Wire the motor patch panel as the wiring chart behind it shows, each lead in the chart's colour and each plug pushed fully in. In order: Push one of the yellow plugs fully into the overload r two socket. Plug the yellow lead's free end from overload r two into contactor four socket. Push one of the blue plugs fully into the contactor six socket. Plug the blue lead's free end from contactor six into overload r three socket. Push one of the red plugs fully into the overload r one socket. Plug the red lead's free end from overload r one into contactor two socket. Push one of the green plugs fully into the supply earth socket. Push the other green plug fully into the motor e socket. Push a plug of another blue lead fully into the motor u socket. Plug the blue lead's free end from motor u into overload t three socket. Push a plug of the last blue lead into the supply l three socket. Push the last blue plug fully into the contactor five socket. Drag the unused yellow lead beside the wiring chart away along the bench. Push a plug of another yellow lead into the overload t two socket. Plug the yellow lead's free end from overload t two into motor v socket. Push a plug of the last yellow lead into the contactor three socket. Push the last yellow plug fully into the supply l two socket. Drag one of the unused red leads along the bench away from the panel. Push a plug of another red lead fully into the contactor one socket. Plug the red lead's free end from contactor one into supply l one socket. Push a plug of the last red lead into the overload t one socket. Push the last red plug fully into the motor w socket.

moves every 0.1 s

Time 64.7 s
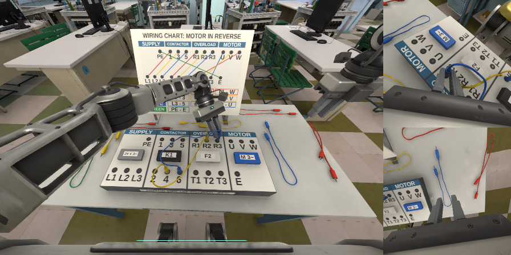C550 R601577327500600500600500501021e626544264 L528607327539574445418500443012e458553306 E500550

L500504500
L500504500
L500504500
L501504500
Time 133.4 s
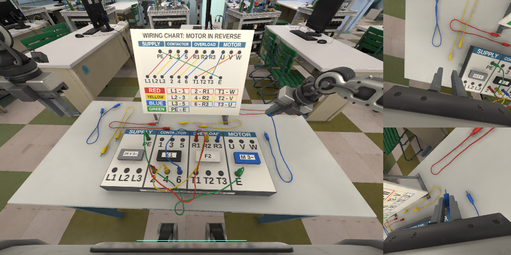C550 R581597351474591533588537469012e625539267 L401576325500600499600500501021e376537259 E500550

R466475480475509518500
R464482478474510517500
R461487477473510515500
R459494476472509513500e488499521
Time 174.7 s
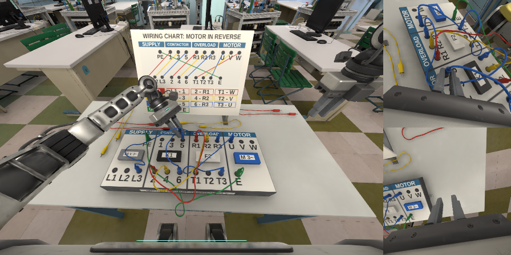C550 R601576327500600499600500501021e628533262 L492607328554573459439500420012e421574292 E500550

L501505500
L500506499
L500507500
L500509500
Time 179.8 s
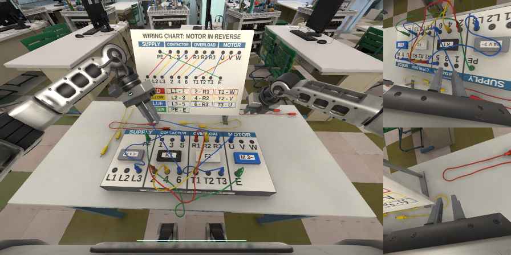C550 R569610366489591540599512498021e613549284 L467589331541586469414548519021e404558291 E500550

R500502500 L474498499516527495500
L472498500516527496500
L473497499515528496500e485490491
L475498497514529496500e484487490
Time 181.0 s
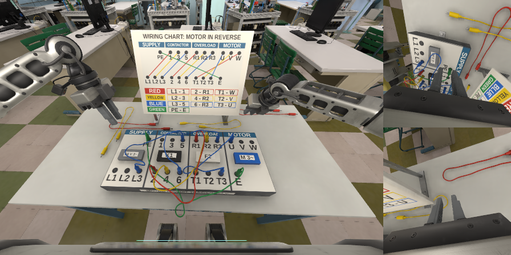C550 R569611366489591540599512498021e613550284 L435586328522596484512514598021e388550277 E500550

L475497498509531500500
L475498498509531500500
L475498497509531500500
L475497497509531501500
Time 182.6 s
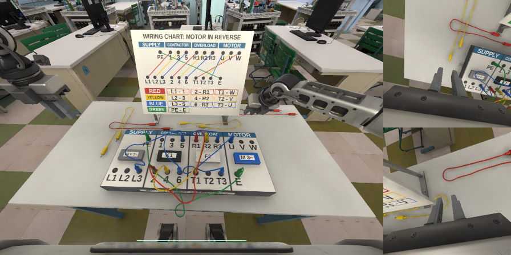C550 R569611366489591540599512498021e613550284 L401578324500600499600500501021e377541259 E500550

L500498501
hold
L500500500
hold
R500501500500501500496
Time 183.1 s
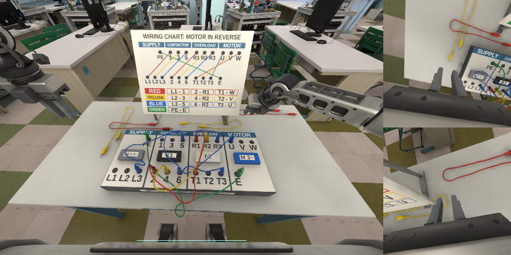C550 R569611366489591540599512498021e613550284 L401577325500600499600500501021e377541260 E500550

R498506500500502500500
R496513500500503500500
R494522500500504500500
R493529500500505500500
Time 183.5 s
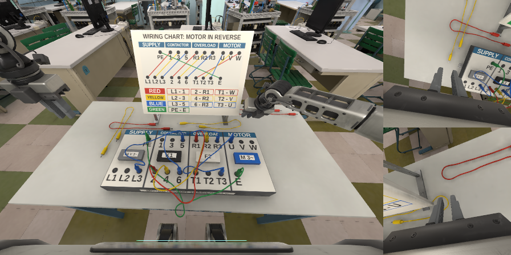C550 R567618366491591541599512493017e611552285 L401577324500600499600500501021e377541260 E500550

R493529500500505500500
R495524500500503500500
R497515500
R499508500
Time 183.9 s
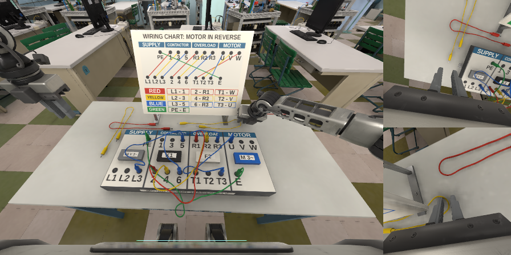C550 R565626366493591541599512489017e608557286 L401577324500600499600500501021e377541260 E500550

hold
hold
R500500499500500500483
hold
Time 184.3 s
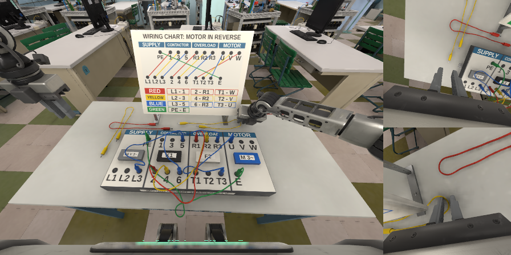C550 R565627366493591541599513489003e608557286 L401577324500600499600500501021e377541260 E500550

hold
hold
hold
hold
R502497500
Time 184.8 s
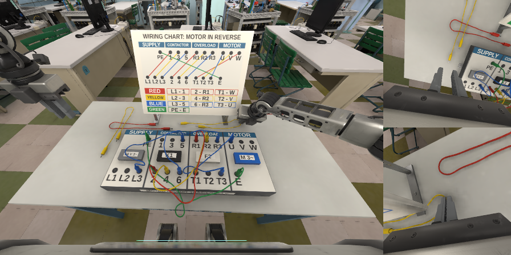C550 R565627366493591541599513489002e608557286 L401577324500600499600500501021e377541260 E500550

R503493500
R507488499
R513485498500501500500
R522485496500503500500
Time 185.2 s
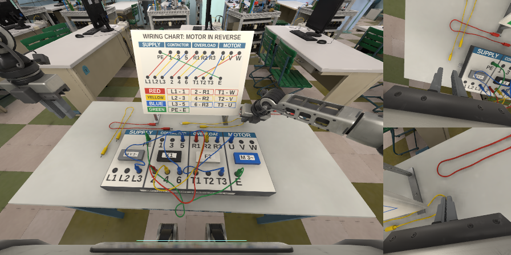C550 R567623365493591541599512489001e611555284 L402577324500600499600500501021e377541260 E500550

R530489495499504500500
R538494493499505500500
R544498492499505500500
R547500491500506500500
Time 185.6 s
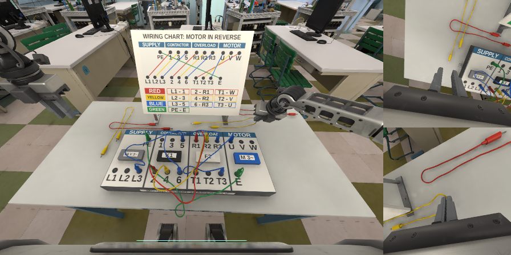C550 R583619362496591541598512482001e617551278 L401577324500600499600500501021e377541260 E500550

R547500491500507500500
R545500490500506500500
R543501487499506500500
R539501480499506500500
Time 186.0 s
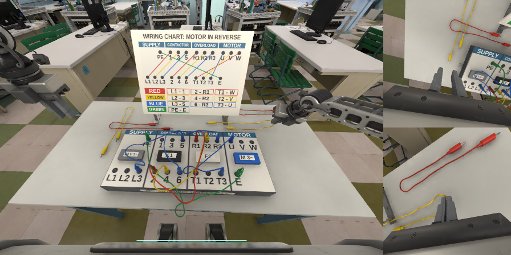C550 R603619358500591540596512473001e623549270 L401577324500600499600500501021e377541260 E500550

R534500474500507500500
R529500467500507500500
R526500462500506500500
R526500459500506499500
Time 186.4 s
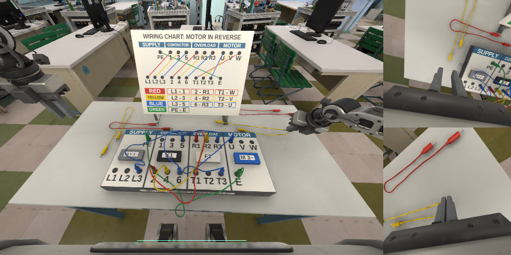C550 R616619345503591540593513464001e629544257 L402577324500600499600500501021e377541260 E500550

R525500458500507499500
R518501458500507500500
R513501457500506500500
R507500456500506500500
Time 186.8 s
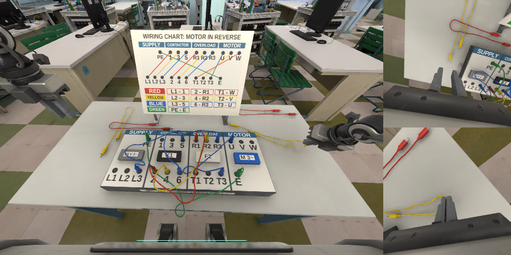C550 R624619329507591540589512456001e632535242 L401577324500600499600500501021e377541260 E500550

R502500454500506500500
R499500454500506500500e499481467
R499501454500506500500
R499501455500506500500
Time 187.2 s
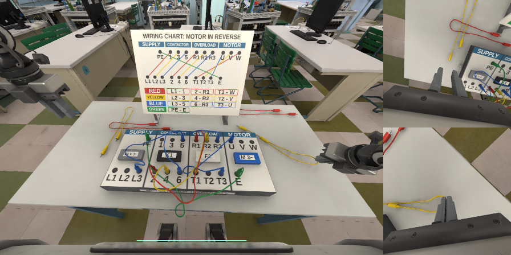C550 R625619310511591540585512449001e632527229 L401577324500600499600500501021e377541260 E500550

R499503456500506500500
R499506463500505500500
R500510471500503500500
R500513481
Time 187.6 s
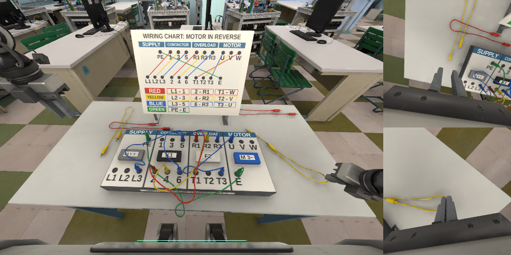C550 R625621291515591539581512442001e630521220 L402577325500600499600500501021e377541260 E500550

R500514489500501501500
R500512494
R500508497
hold
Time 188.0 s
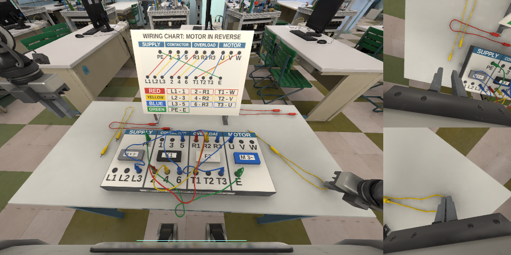C550 R625626288514591539580513441001e630522220 L401577324500600499600500501021e377541260 E500550

R500501499500500500535
hold
R500500500
hold
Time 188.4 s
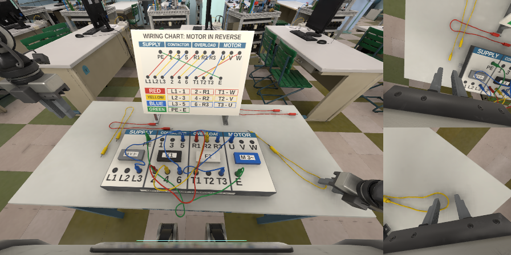C550 R625626288514591540580513441036e630522220 L402577325500600499600500501021e377541260 E500550

hold
hold
R502496499
R502489499
R500478500
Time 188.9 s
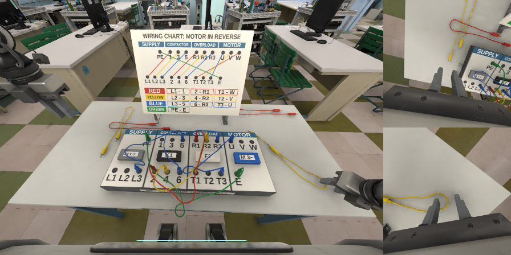C550 R625625288514591539580513441036e629521219 L401577324500600499600500501021e377541260 E500550

R500467500e491483484
R500457500
R500450500
R499454500
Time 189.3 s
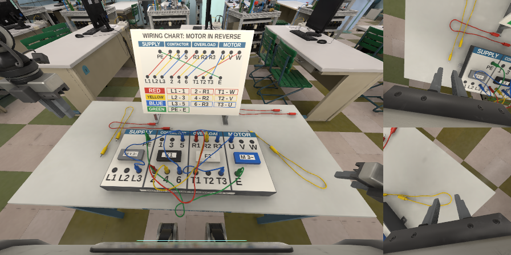C550 R625609288514591539580513441036e624510212 L401577324500600499600500501021e377541260 E500550

R499462501
R500474500e490486490
R501484500
R500493500500500500500
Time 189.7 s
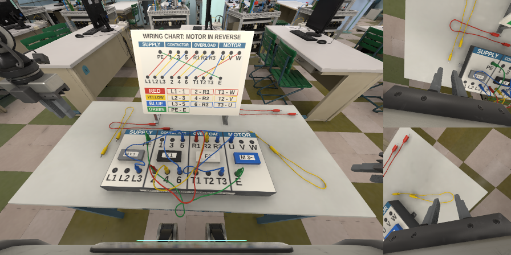C550 R625595288514591539580513441036e620503207 L402577325500600499600500501021e377541260 E500550

R500498500
hold
hold
hold
R499498502501501501485
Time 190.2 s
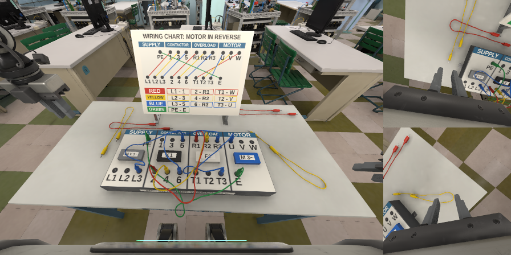C550 R625594288514591539580512441036e619503207 L401577324500600499600500501021e377541260 E500550

R497496505501503504500
R492495509503507507500
R488495514504510511500
R483494521505514515500
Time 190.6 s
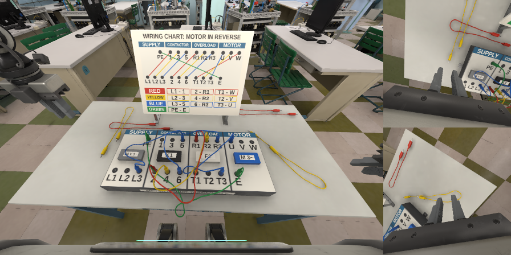C550 R621592292508590542570525433021e620504208 L401577325500600499600500501021e377541260 E500550

R479494526506517519500
R476496530506519522500
R474498532505520523500
R473499533503520524500
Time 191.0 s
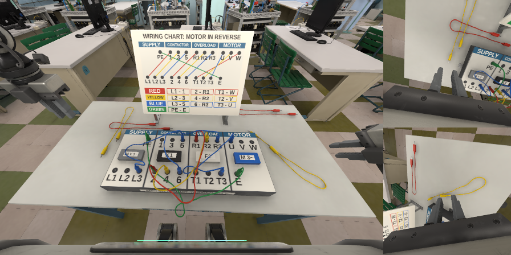C550 R612590303494588548542546421021e625510213 L401577325500600499600500501021e377541260 E500550

R472499534502520525500
R473499534501520525500
R473499533500519525500
R473500532499519526500
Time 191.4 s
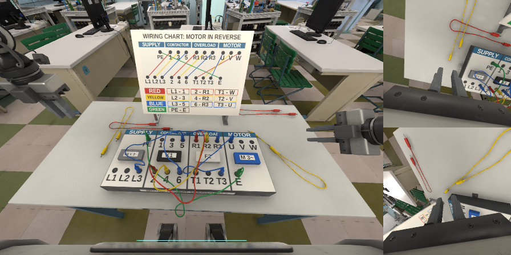C550 R598590319475581553493554416021e630519224 L401577324500600499600500501021e377541260 E500550

R474501531498518527500
R476506530497517527500
R477512527495517526500
R479518524494516526500
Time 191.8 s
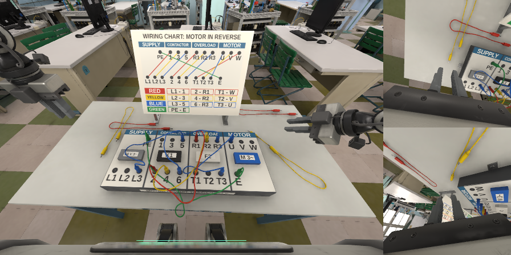C550 R588593332459571557453537420021e632528235 L401577324500600499600500501021e377541260 E500550

R481523522493515526500
R485527518493513524500
R487530515493511521500
R491529511495508516500
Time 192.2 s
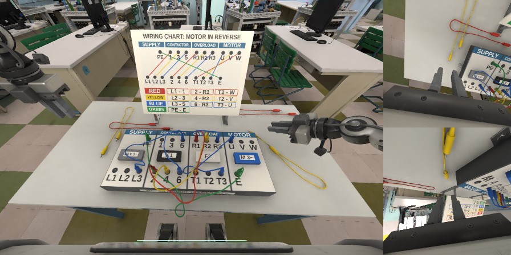C550 R581605339447562558431509428021e632538245 L401577324500600499600500501021e377541260 E500550

R493525508496505512500
R496519505497503507500
R498514502499502504500
R500509500
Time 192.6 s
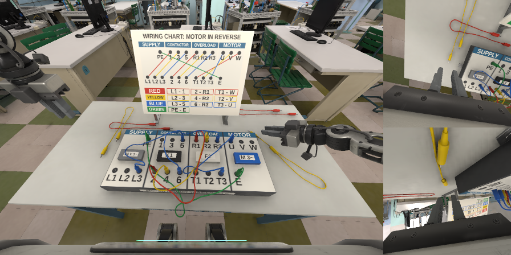C550 R580613341444558559428500431021e630544249 L401577324500600499600500501021e377541260 E500550

R500505500500500500500
hold
hold
hold
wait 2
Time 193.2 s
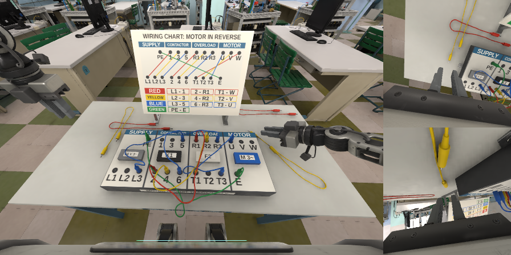C550 R580614341444558559428500431021e630545250 L401577324500600499600500501021e377541260 E500550

R497503503
R494507506500499500500
R491514510
R489520512500498500500
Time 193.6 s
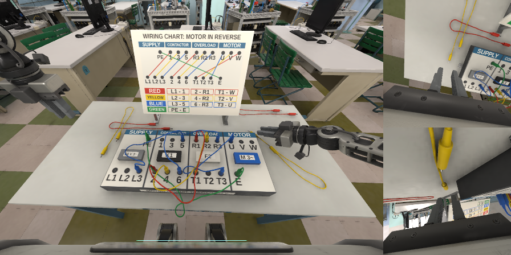C550 R577618344443558558429500430021e629548252 L401577325500600499600500501021e377541260 E500550

R490521511
R493518507e494511512
R497512503
R499506501
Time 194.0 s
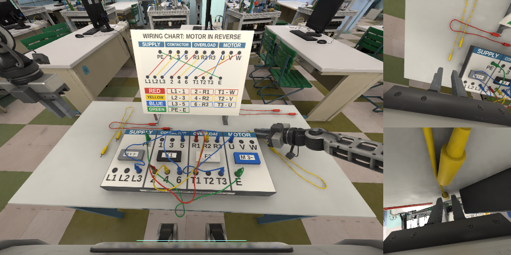C550 R575624347442558557429500429021e626554257 L401577324500600499600500501021e377541260 E500550

hold
hold
R500500500500500500491
hold
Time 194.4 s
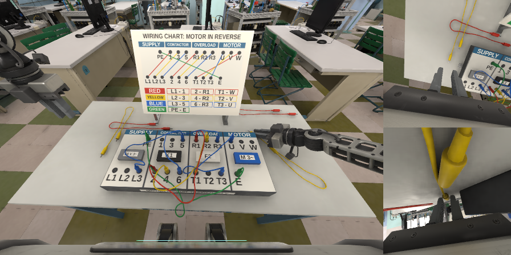C550 R575625347442558558429500429013e626554257 L401577324500600499600500501021e377541260 E500550

hold
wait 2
R500503500
R500505500
R500507500
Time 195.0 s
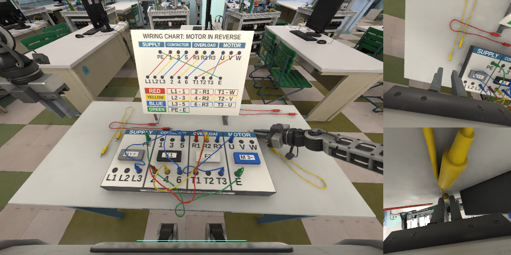C550 R575625347442558558429500429013e626555258 L402577325500600499600500501021e377541260 E500550

R500508500
hold
R500504500
R500504500499500500493
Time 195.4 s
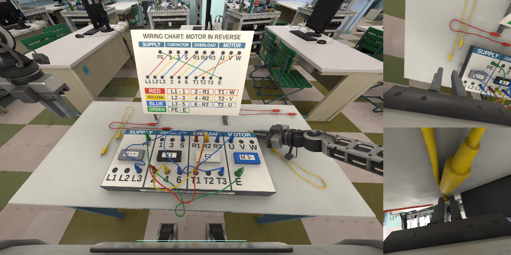C550 R575626347442558558429500429013e626556258 L402577325500600499600500501021e377541260 E500550

R500504500499500500493
R500504500500500499494
hold
hold
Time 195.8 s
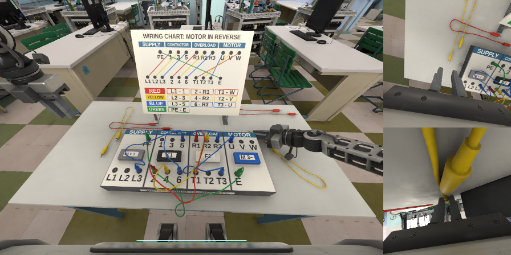C550 R575626347442558558430501429012e626556258 L402577325500600499600500501021e377541260 E500550

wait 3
R500501500
R500496500
R500486500
R500475500
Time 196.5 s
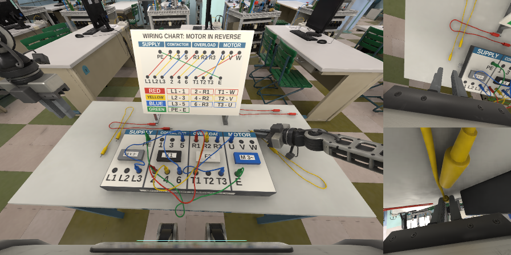C550 R574624347443558558430501429012e626553257 L401577324500600499600500501021e377541260 E500550

R500464500
R500456500
R500450500
R499448500
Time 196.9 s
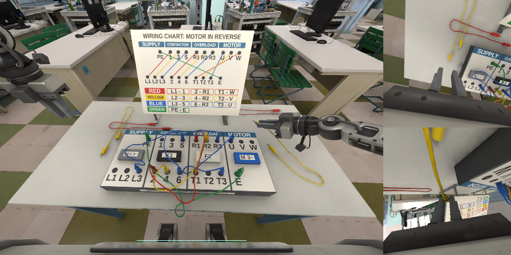C550 R575606347443558558429501429012e630543254 L401577325500600499600500501021e377541260 E500550

R499454499
R500463500
R500475500
R500485500
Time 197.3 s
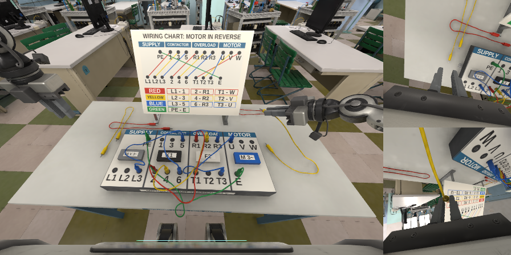C550 R575590347443558558429501429012e631538250 L401577325500600499600500501021e377541260 E500550

R499493500
hold
hold
hold
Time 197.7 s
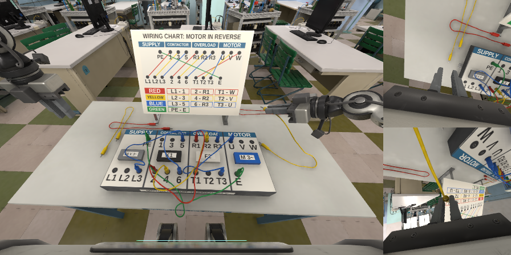C550 R574588347443558558430501429012e631538250 L401577324500600499600500501021e377541260 E500550

hold
hold
B496500500
B484500500
B471500500
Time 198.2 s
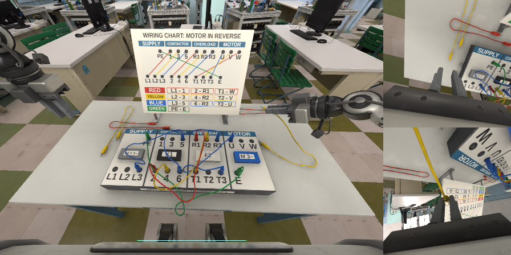C551 R574588346442558557430500429012e631538249 L401577324500600499600500501021e377541259 E500550

B466500500
B474500500
hold
R500502503499500500500
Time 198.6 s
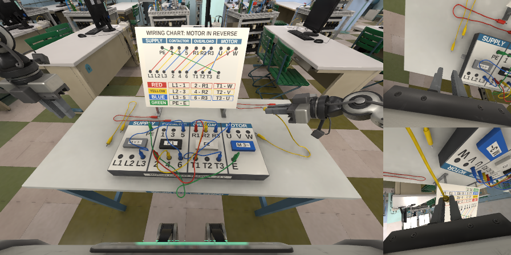C550 R575588347443558558429501429012e631538250 L401577325500600500600500501021e377541260 E500550

hold
hold
hold
hold
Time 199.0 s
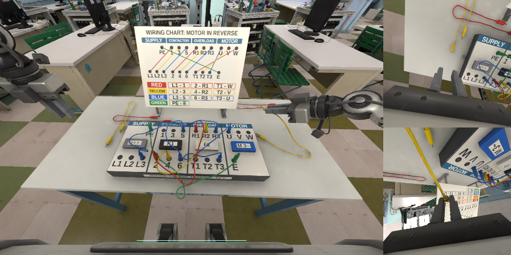C550 R575588347443558557429500429012e631538250 L401577325500600499600500501021e377541260 E500550

R497500499498500500500
R494500496494501501500
R488501492489502502500
R482502489484503503500
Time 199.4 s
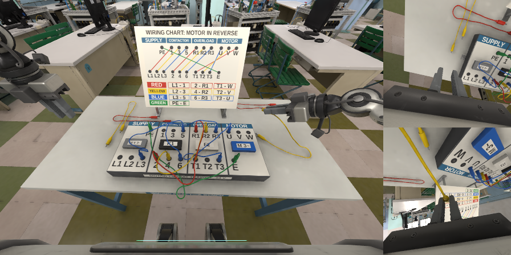C550 R572588345443562553428493431012e631538251 L401577325500600499600500501021e377541260 E500550

R475502485478505502500
R470503482473506502500
R467503480470508501500
R467503479469509499500
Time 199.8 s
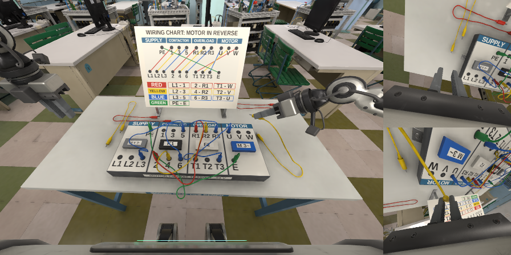C550 R560589338445577532423468444012e629539259 L401577325500600499600500501021e377541260 E500550

R467502479469510498500
R467502479470511496500
R468502478470512494500e481499537
R468502478471512493500e478495538
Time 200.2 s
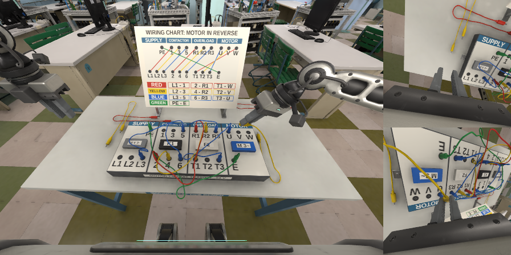C550 R548590330451587507416455471012e622540274 L401577324500600499600500501021e377541260 E500550

R468501479472512491500e474498538
R468500479472512489500e471500537
R468500478473513488500e469498535
R469502479474512486500
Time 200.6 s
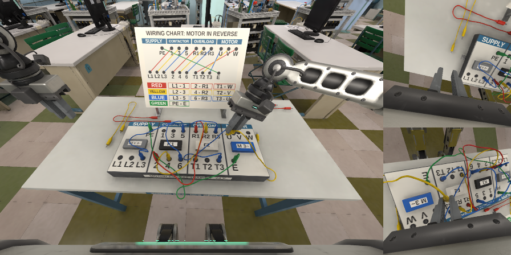C550 R532591319465590474406466508012e609539290 L401578324500600499600500501021e377541260 E500550

R472504481476511485500
R475508483479510485500
R481516486484508487500
R486523490488506490500
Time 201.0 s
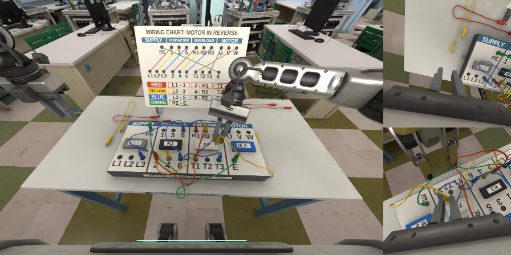C550 R522594312479585451404492529012e595540301 L402577325500600499600500501021e377541260 E500550

R491526494493504494500
R494526496496502497500
R495522496
R495516495
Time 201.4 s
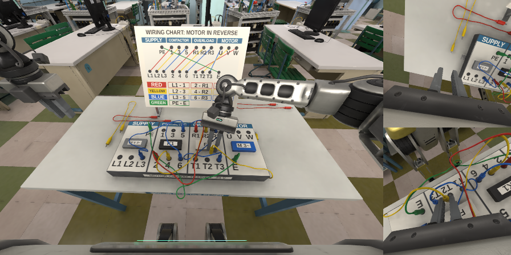C550 R519605309482582445405501532012e589545303 L401577324500600499600500501021e377541260 E500550

R495508494
R494503494
R495501495
R497500497
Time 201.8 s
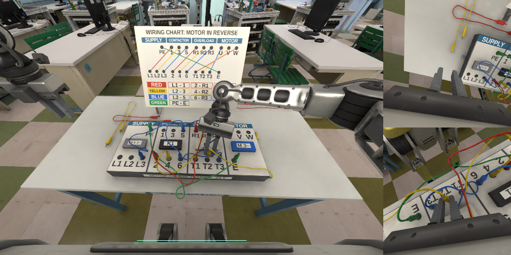C550 R517607307482582446405500532012e589547303 L402577324500600499600500501021e377541260 E500550

hold
hold
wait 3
R500500499
R499501499501501500500
